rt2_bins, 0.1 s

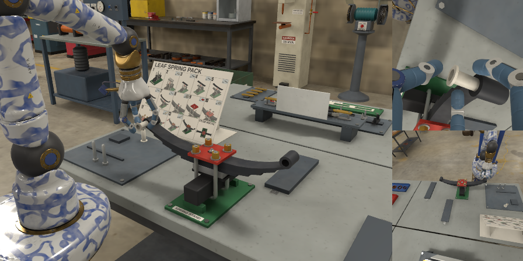R 381 3 1056, 12 0 -99, 99 -1 12, 42, tips 0 -29 147, 25 15 147, -26 15 146. Base. Camera -306 -750 1441, 73 57 -38, 61 -79 -2

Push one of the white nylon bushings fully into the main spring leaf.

0 129 128 129 128 128 128 179 128 128 128 128 128 128 128 128 128 128 128 128
